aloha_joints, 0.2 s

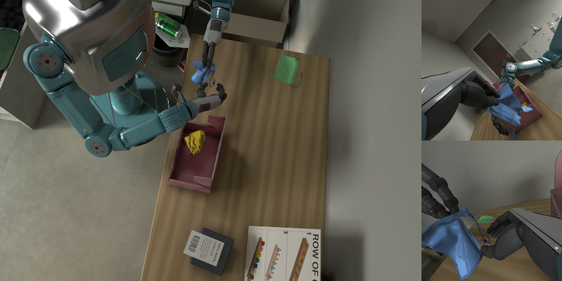R joints 57 13 -40 101 73 -62 46, 484 100 952, -46 75 -47, 86 52 0, 31, tips 15 24 124, 21 70 125, 4 70 125. L joints 57 57 -22 138 82 -53 9, 443 109 1047, 29 -49 -82, -42 70 -57, 0, tips 13 -42 125, 22 -50 126, 6 -52 126. Torso joints 199. Base. Camera 751 -344 1919, -14 28 -95, 76 64 8
[0.987, 0.989, -0.391, 2.409, 1.438, -0.926, 0.153, 0.00, 0.013, -0.042, 0.125, 0.022, -0.050, 0.126, 0.006, -0.052, 0.126, 0.989, 0.219, -0.702, 1.763, 1.266, -1.080, 0.796, 0.33, 0.015, 0.024, 0.124, 0.021, 0.070, 0.125, 0.004, 0.070, 0.125, 0.199, 0.000, 0.000, 0.000]

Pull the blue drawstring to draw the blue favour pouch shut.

[0.987, 0.990, -0.389, 2.409, 1.440, -0.926, 0.154, 0.00, 0.020, -0.078, 0.105, 0.018, -0.025, 0.112, 0.005, -0.038, 0.119, 0.991, 0.212, -0.767, 1.769, 1.227, -1.021, 0.834, 0.33, 0.015, 0.023, 0.124, 0.021, 0.070, 0.125, 0.004, 0.070, 0.125, 0.199, 0.000, 0.000, 0.000]
